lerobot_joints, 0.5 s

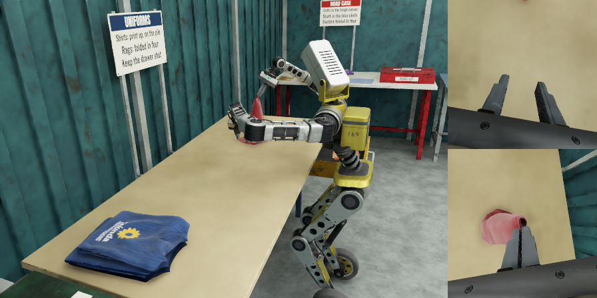R joints 105 60 -70 100 97 -88 -52, 492 -252 1125, 48 28 -83, 87 1 50, 2. L joints 98 39 -92 95 110 -66 -38, 484 60 970, 7 -50 -86, -100 0 -8, 40. Torso joints 348. Base. Camera -182 1711 1620, 40 -84 -37, -91 -41 -5
{"right_j1.pos": 104.7, "right_j2.pos": 60.2, "right_j3.pos": -70.1, "right_j4.pos": 100.4, "right_j5.pos": 96.5, "right_j6.pos": -87.9, "right_j7.pos": -51.6, "right_grip.pos": 2, "left_j1.pos": 97.7, "left_j2.pos": 38.5, "left_j3.pos": -91.6, "left_j4.pos": 94.7, "left_j5.pos": 110.1, "left_j6.pos": -65.5, "left_j7.pos": -37.8, "left_grip.pos": 36, "t1.pos": 347.9, "forward.pos": 0.0, "left.pos": 0.0, "turn_left.pos": 0.0}

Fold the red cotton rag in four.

{"right_j1.pos": 105.9, "right_j2.pos": 60.3, "right_j3.pos": -71.6, "right_j4.pos": 100.5, "right_j5.pos": 97.0, "right_j6.pos": -87.2, "right_j7.pos": -51.4, "right_grip.pos": 0, "left_j1.pos": 97.8, "left_j2.pos": 38.4, "left_j3.pos": -91.9, "left_j4.pos": 95.0, "left_j5.pos": 109.7, "left_j6.pos": -65.1, "left_j7.pos": -36.9, "left_grip.pos": 36, "t1.pos": 348.6, "forward.pos": -0.1, "left.pos": 0.0, "turn_left.pos": 0.0}
